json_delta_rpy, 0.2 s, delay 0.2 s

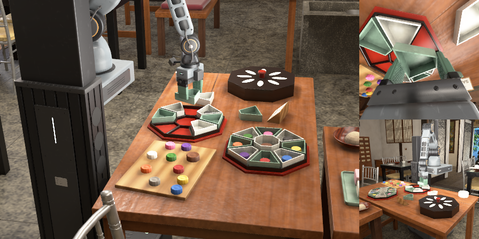R 198 -320 96, 0 -1 -100, 94 -33 0, 73. Base. Camera -1519 -919 834, 85 32 -42, 34 -94 -2

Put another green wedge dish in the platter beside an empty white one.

{"arm": {"position": {"x": -52.0, "y": -7.1, "z": -0.9}, "rotation": {"roll": 0.1, "pitch": 0.1, "yaw": 8.1}, "grip": 0.71}}
